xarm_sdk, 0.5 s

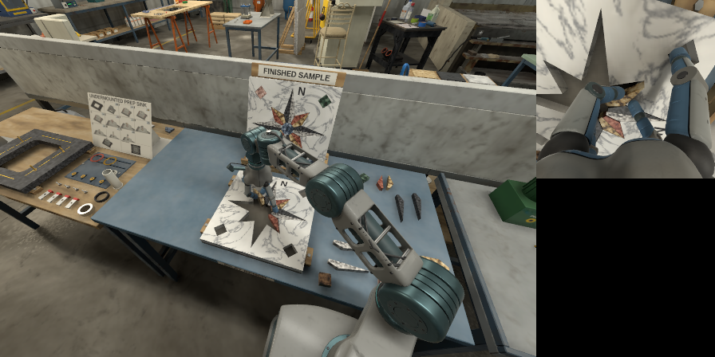R 497 380 51, 0 0 -100, 84 -53 0, 15, tips 0 -15 158, 98 0 156, 0 19 157, -101 0 154. Base. Camera 16 187 694, 65 21 -73, 30 -95 0
arm.set_servo_cartesian([497.2, 380.2, 51.4, 179.9, -0.1, 57.7])
arm.set_gripper_position(81)
arm.move_thumb(0.0, -15.2, 157.5)
arm.move_index(97.6, 0.0, 156.0)
arm.move_middle(0.0, 19.1, 157.4)
arm.move_ring(-101.4, 0.0, 154.5)
base.move(0.0, 0.0, 0.0)

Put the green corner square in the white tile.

arm.set_servo_cartesian([514.5, 350.6, 71.6, 179.8, -0.1, 63.4])
arm.set_gripper_position(287)
arm.move_thumb(0.0, -36.9, 157.4)
arm.move_index(120.2, 0.0, 141.1)
arm.move_middle(0.0, 37.5, 157.1)
arm.move_ring(-120.7, 0.0, 140.9)
base.move(0.2, 0.0, 0.0)
